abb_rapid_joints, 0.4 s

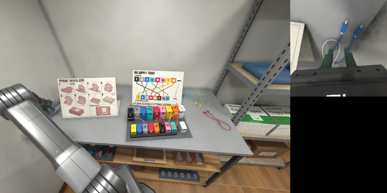R joints -20 67 44 -20 51 -130, 827 149 57, 38 -14 -91, 34 94 -1, 30. Torso joints 427. Base. Head -38 39. Camera -99 -51 681, 62 -48 -62, -61 -79 0
MoveAbsJ [-19.8,67.1,44.5,-19.8,51.3,-130.3], vmax, fine, tool0;
g_MoveTo 29.6;
Set_torso [427.4];
Set_base [0.0,0.0,0.0];
Set_head [-37.6,38.5];

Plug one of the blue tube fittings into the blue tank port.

MoveAbsJ [-18.5,71.8,40.3,-19.5,50.1,-131.0], vmax, fine, tool0;
g_MoveTo 33.6;
Set_base [0.0,0.1,0.0];
